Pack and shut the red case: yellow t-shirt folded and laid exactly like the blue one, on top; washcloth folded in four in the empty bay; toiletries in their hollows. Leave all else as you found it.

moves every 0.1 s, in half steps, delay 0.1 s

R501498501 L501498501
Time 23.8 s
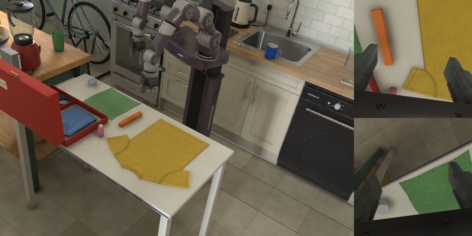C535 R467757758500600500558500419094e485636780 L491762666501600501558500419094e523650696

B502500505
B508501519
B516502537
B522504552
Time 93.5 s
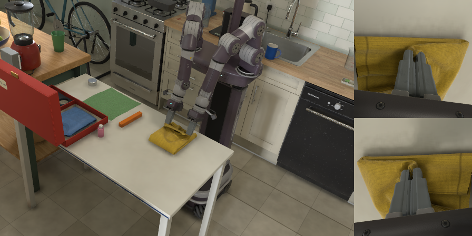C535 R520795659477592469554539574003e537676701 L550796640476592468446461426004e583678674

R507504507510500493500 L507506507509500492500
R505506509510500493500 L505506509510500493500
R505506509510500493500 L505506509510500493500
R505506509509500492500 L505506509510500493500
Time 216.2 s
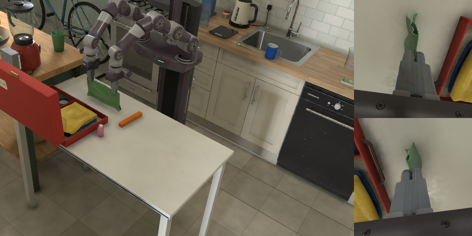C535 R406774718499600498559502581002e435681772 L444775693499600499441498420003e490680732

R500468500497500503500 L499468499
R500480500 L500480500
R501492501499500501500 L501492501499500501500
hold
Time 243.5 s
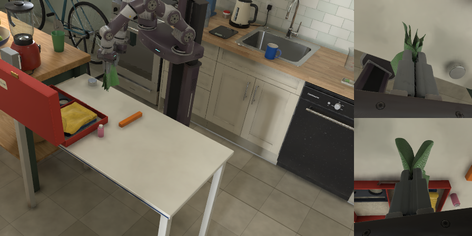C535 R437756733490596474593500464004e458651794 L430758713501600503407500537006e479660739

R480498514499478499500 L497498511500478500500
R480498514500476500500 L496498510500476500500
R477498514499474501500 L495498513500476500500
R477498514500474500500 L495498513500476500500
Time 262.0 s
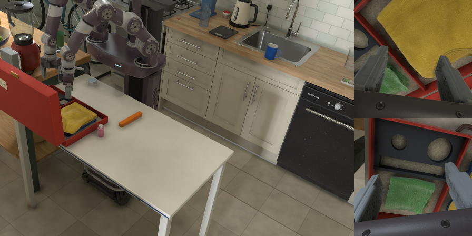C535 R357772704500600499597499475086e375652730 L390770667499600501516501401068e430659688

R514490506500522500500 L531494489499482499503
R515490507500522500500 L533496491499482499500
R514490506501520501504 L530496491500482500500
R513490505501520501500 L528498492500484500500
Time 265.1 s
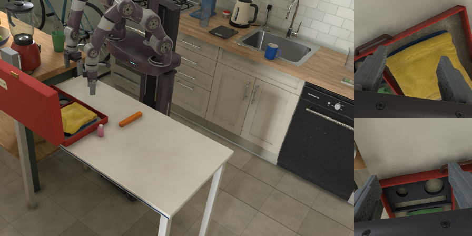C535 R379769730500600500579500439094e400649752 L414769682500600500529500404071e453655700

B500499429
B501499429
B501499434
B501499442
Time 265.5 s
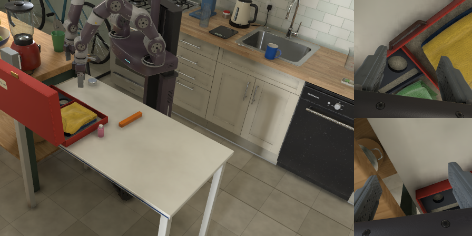C535 R373769751500600500565499424094e398649768 L397769697500600500509500400071e439655707

B500499454
B500500469
B500500485
hold
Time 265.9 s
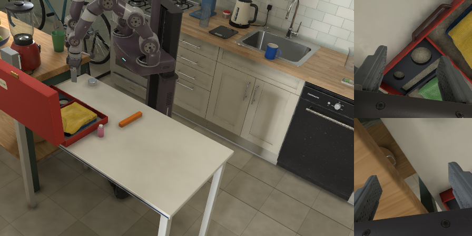C535 R371769764500600499555499417094e399649779 L389769708500600500497500400071e430655713

hold
hold
hold
R506498500500498500500 L517498486500492500500
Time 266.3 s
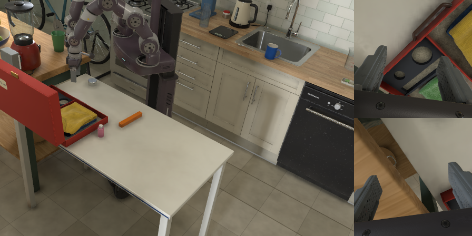C535 R371769764500600500555500416094e399649780 L388769707500600500497500400071e430655713

R509500497500496500500 L532500472500484500500
R510500496500496500500 L542500466500480500500
R510500496500496500500 L543500464500480500500
R510500496500494500500 L545500463500480500500
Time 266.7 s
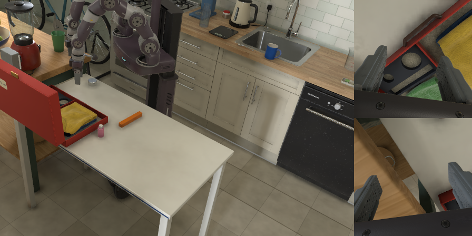C535 R373769763500600500557500418094e399649779 L395769702500600501508501400071e432653710

R511502497500494500500 L548502463499478499500
R511502497500494500500 L550502463499478499500
R514502498500494500500 L552502462500478500500
R516502496500494500500 L553502460500478500500
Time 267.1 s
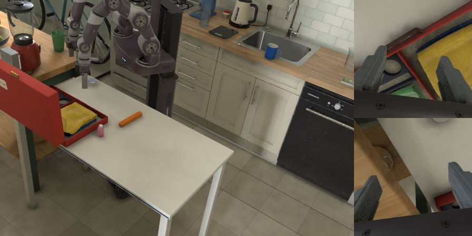C535 R375770762500600500561500420094e399649778 L404770694500600500524501403071e437651705

R516502496500494500500 L555502459499478499500
R516502496500494500500 L556504460499478499500
R517504498500492500500 L556504460499478499500
R518504499500492500500 L558504459499478499500
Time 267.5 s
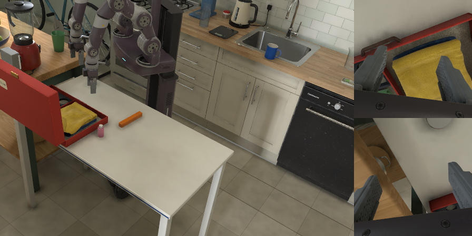C535 R378771761500600500564500423094e400649777 L416771685500600501540501408071e442650699

R518504499500494500500 L560504459499478499500
R520504498500494500500 L565504463500478500500
R521504496499494501500 L569506465500480500500
R523504498499494501500 L573508469499480499500
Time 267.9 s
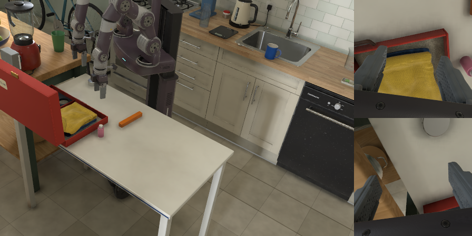C535 R381772761500600500568500427094e402650776 L429772677499600501554501416071e448649693

R523504501500494500500 L574508473499480499500
R523504501500494500500 L575510478499482499500
R525506501500494500500 L574512482499482499500
R525506501500492500500 L571512488499484499500
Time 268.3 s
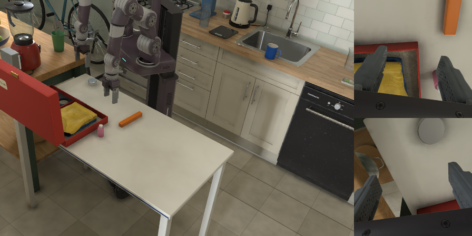C535 R386773760500600500571500430094e403650774 L444774671499600501565501424071e456649686

R524506502500492500500 L567514492499484499500
R523508503500494500500 L561516497499486499500
R521508502500494500500 L555516503499488499500
R521508502500492500500 L551520507500490500500e522516471
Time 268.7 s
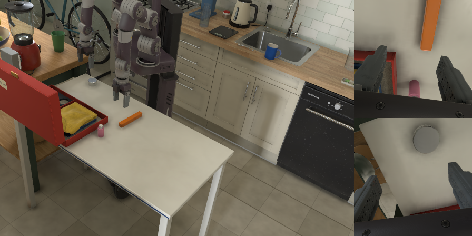C535 R391775760500600500575500434094e405650772 L457777669500600500574500432071e462651681

R520508500500492500500 L548526510500490500500e519522465
R520510500499494499500 L542530512500490500500
R518510502499494499500 L541532517500492500500
R518510505500492500500 L538532519499492499500
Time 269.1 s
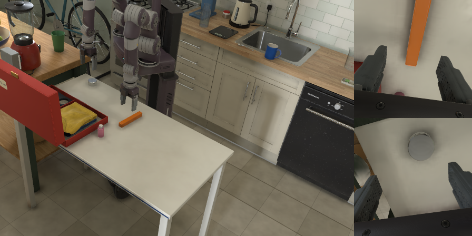C535 R395777760500600500578500438094e405651770 L467784671500600500578501438071e467655674

R517508503500492500500 L533530521499494499500
R511504503 L521518513
L507506507500498500500
hold
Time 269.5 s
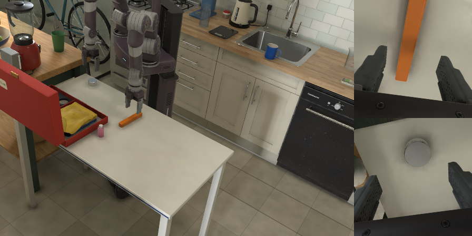C535 R398779760500600500581500441094e406653768 L472789674500600500580500441071e471662668

L500498503
L500500500500500500494
L499512501500502500500
L497526503499502499487
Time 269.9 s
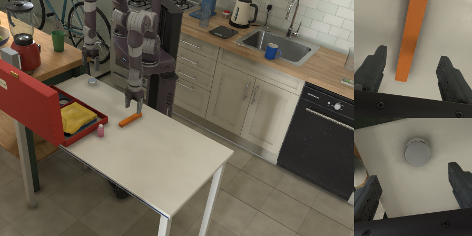C535 R398779760500600500581500441094e406653768 L472789674500600500581500441065e471662668

L496536501499502499500
L493540501499504501494
L493540501
L493540501500502500494
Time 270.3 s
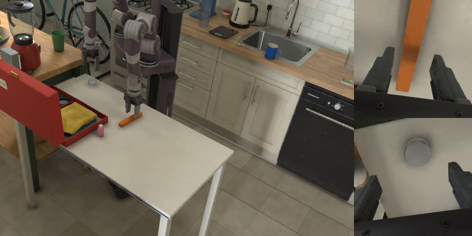C535 R398779760500600500581500441094e406653768 L471798674500600500579500439052e468670664

L494536503500502500500
L496530501
L499518501
hold
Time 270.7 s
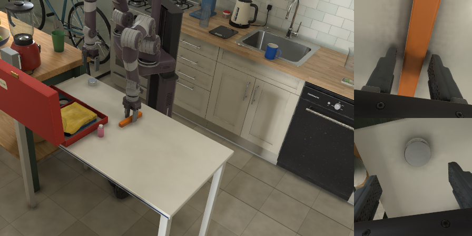C535 R398779760500600500581500441094e406653768 L470805674500600500579500438046e465679660

L500498503499502499500
hold
hold
hold
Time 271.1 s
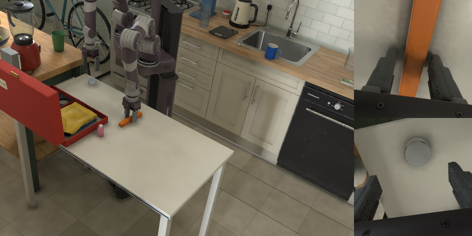C535 R398779760500600500581500441094e406653768 L470805674501600500578499438046e464680660

hold
hold
L500498503
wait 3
L500498503499500501496
hold
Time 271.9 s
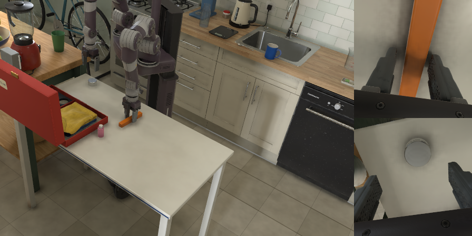C535 R398779760500600500581500441094e406653768 L470805675501600500578499438046e464680660

L501498504500500500496
hold
L501498501500500500496
hold
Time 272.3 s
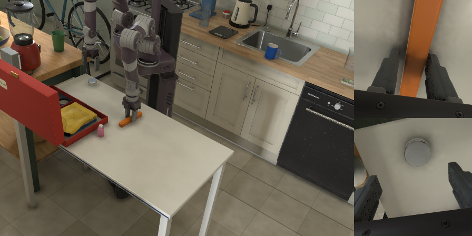C535 R398779760500600500581500441094e406653768 L470805675500600499578499438038e464680660

L501500501500500500496
hold
L500498503500500500496
hold
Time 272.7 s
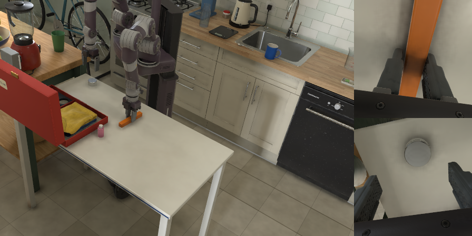C535 R398779760500600500581500441094e406653768 L470806675500600500578499438030e464680660

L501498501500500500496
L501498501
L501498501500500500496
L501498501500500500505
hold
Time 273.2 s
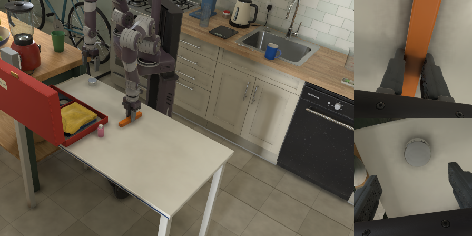C535 R398779760500600500581500441094e406653768 L470805675500600500578500438026e465680660

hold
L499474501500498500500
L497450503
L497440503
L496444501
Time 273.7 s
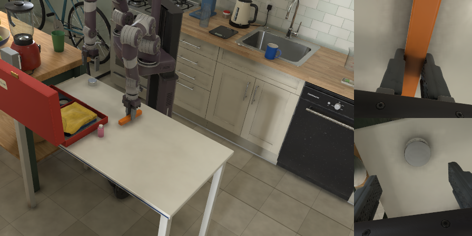C535 R398779760500600500581500441094e406653768 L469800675500600500579500438026e465674662

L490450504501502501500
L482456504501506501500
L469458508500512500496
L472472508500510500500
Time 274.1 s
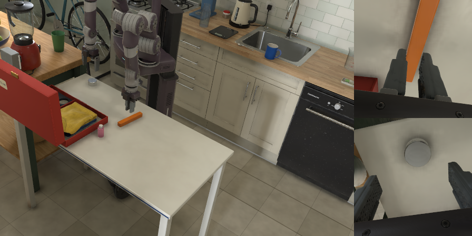C535 R398779760500600500581500441094e406653768 L467790675500600500578500437021e465663669

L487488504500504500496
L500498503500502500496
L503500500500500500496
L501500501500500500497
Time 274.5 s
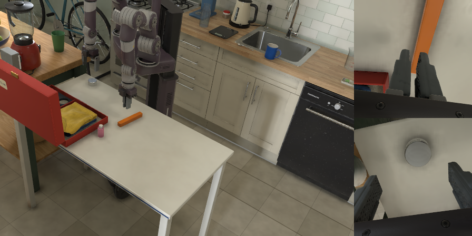C535 R398779760500600500581500441094e406653768 L463786676500600500575500433013e462659673

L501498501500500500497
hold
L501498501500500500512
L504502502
